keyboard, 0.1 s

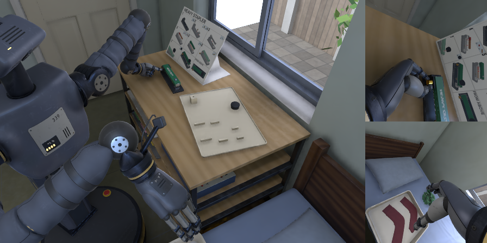R -37 571 305, 0 100 0, 84 0 -54, 96, tips 15 -12 123, 21 106 124, 4 106 125, -13 107 122, -28 104 102. L -155 840 1318, 92 36 18, 33 -42 -85, 4, tips 16 -32 124, 16 -57 126, 7 -45 62, -10 -43 56, -22 -42 51. Base. Camera 880, -2 69 73, 100 3 0

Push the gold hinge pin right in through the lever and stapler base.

L> a1 f1 s1 x4
